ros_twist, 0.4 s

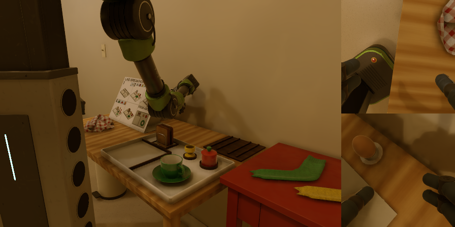R 730 -286 850, 54 14 -83, 6 -99 -12, 62, tips 0 -40 145, 12 39 147, -12 39 146. L 443 199 897, -1 0 -100, 77 -64 -1, 96, tips 0 57 145, 12 -56 147, -12 -56 147. Base. Camera -615 -416 1201, 96 11 -27, 11 -99 -2

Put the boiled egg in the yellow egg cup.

right_twist: {linear: {x: 0.135, y: 0.116, z: -0.016}, angular: {x: -0.01, y: 0.01, z: 0.02}}
right_gripper: {position: 0.062}
right_thumb: {thumb_x: 0.000, thumb_y: 0.000, thumb_z: 0.000}
right_index: {index_x: 0.000, index_y: 0.000, index_z: 0.000}
right_middle: {middle_x: 0.000, middle_y: 0.000, middle_z: 0.000}
left_twist: {linear: {x: 0.000, y: 0.000, z: 0.000}, angular: {x: 0.00, y: 0.00, z: 0.00}}
left_gripper: {position: 0.096}
left_thumb: {thumb_x: 0.000, thumb_y: 0.000, thumb_z: 0.000}
left_index: {index_x: 0.000, index_y: 0.000, index_z: 0.000}
left_middle: {middle_x: 0.000, middle_y: 0.000, middle_z: 0.000}
cmd_vel: {linear: {x: 0.000, y: 0.000}, angular: {z: 0.000}}
